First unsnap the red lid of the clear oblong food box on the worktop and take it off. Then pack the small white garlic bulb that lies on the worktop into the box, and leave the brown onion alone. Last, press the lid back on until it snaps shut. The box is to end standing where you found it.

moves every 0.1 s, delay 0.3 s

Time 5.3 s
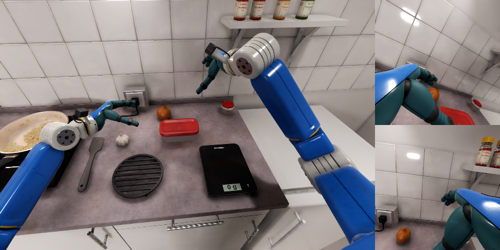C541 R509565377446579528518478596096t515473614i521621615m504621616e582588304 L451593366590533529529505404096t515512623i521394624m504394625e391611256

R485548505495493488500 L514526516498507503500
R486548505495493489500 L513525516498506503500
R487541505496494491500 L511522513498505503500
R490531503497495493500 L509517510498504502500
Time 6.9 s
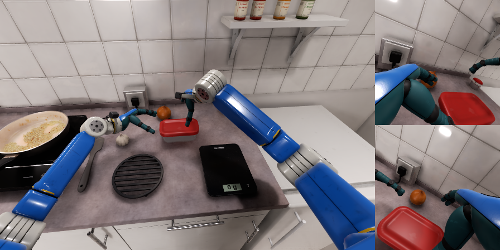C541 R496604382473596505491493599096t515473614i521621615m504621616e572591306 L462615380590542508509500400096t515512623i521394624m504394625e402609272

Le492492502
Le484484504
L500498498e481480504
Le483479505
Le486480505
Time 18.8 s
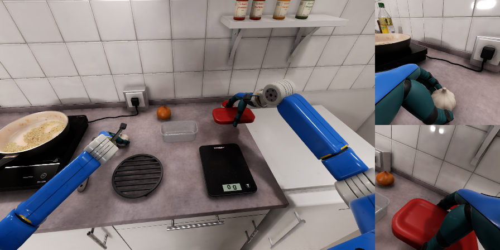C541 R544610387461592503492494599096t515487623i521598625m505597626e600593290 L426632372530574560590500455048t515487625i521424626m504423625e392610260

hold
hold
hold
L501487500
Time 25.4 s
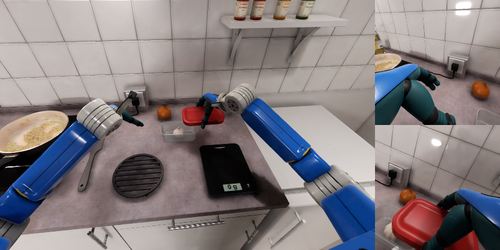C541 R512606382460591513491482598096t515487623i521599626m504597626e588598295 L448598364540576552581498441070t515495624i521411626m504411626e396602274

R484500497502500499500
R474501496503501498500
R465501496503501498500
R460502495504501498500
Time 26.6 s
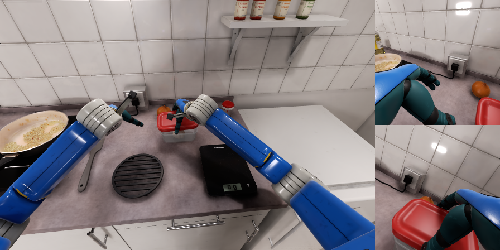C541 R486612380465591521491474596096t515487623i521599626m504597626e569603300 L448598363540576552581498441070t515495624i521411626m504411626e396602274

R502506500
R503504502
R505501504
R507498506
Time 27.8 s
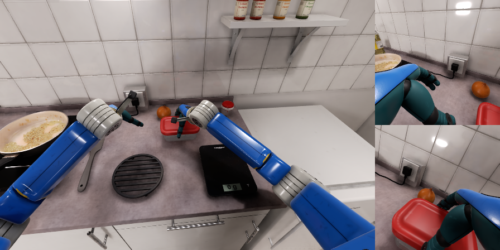C541 R488620384463592516492480598096t514486622i521599626m504597626e570603299 L448598363540576552581498441070t515495624i521411626m504411626e395602274

R501505499
R500507499
R500510499
R501513499500500500500
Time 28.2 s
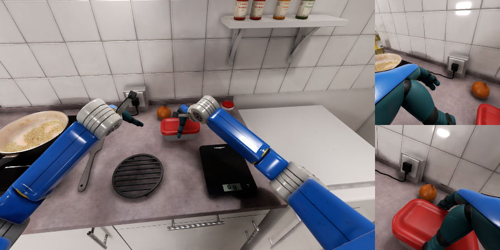C541 R488622384461592506493490599096t514486622i521599626m504597626e568602301 L448598364540576552581498441070t515495624i521411626m504411626e395602274

R501516499
R500517499t500528505i500485502m500485498
R500517499
hold
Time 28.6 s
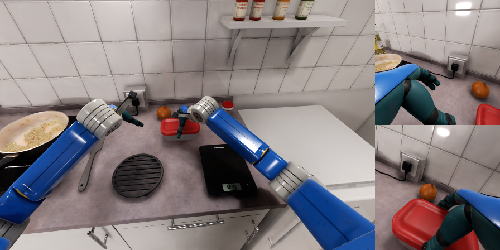C541 R488623385461592506493490599096t515486622i521599626m504597626e567602302 L448598364540576552581498441070t515495624i521411626m504411626e395602274

hold
hold
R500512499t499512503i499492501m500492500
R500507499t499500500i500500501m500500501
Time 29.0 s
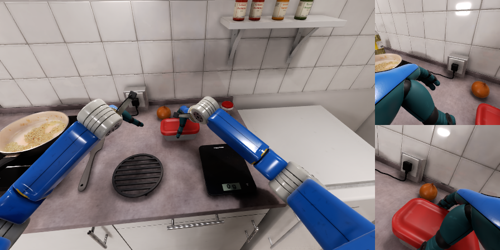C541 R488623386460592506492490599094t518489623i522599626m504598625e567602302 L448598364539576552581498441070t515495624i521411626m504411626e395602275

R500504499t500498498i500501500m500502500
R500501499t500495498i500503500m500504500
R499498499t499492495i500509495m500516495
R500496498t498482489i499520488m500518492
R503489497t498484490i499521486m500513493
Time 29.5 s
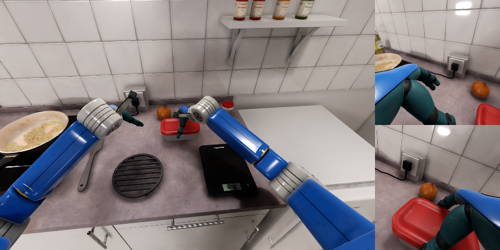C541 R488623385461592505493491599096t518487622i522603625m504600625e568602301 L448598364540576552581498441070t515495624i521411626m504411626e395602274

R508480497t497493495i500512490m500510493
R513473498500500501500t499500499i500504496m500506496
R517468498499500503500t500502501i500500501
R523464500497499507500i500500501e518488502
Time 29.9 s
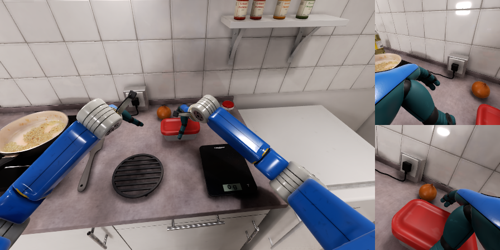C541 R489621384461592506493491599096t516469612i521621614m504617618e568602301 L448598364540576552581498441070t515495624i521411626m504411626e396602274

R529460502496499512500e522487501
R534458504495499515500e522489499
R535461504494499517500
R531467504494499515500
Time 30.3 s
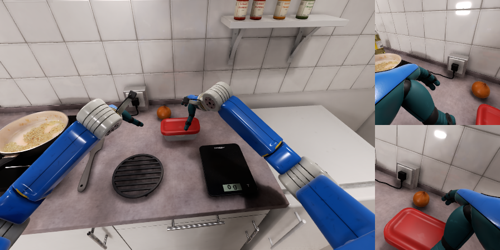C541 R496608384455589503493493599096t516471613i521623613m504622615e574598302 L448598363540576552581498441070t515495624i521411626m504411626e396602273

R523474503495499512500
R513484501
hold
hold
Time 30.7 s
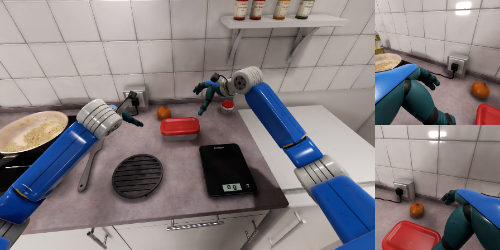C541 R508593386437577496493499600096t516471613i521623613m504622615e581595301 L448598363540576552581498441070t515495624i521411626m504411626e395602273

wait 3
R499499499
hold
hold
R500499499
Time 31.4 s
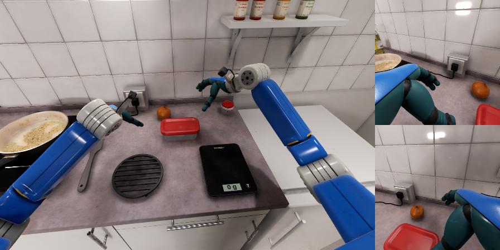C541 R510590386434575495492500600096t516471613i521623613m504622615e583594301 L448598363540576552581498441070t515495624i521411626m504411626e395602273

hold
hold
hold
hold
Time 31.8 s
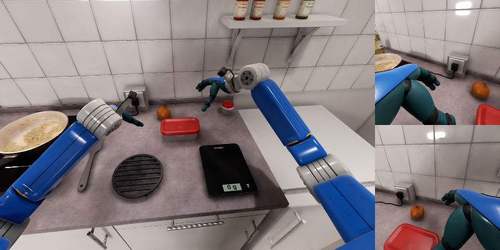C541 R510590386434575495492500600096t516471613i521623613m504622615e583594301 L448598363540576552581498441070t515495624i521411626m504411626e395602273

hold
hold
hold
hold
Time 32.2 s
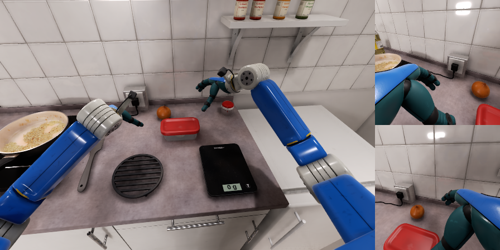C541 R510590386434575495492500600096t516471613i521623613m504622615e583594301 L448598363540576552581498441070t515495624i521411626m504411626e395602273

hold
hold
hold
hold
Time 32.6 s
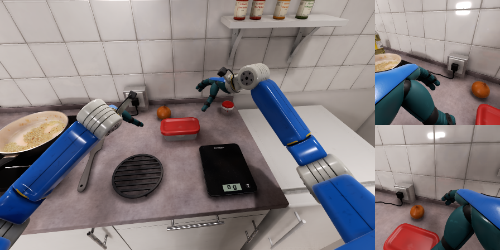C541 R510590386434575495492500600096t516471613i521623613m504622615e583594301 L448598363540576552581498441070t515495624i521411626m504411626e395602273

done
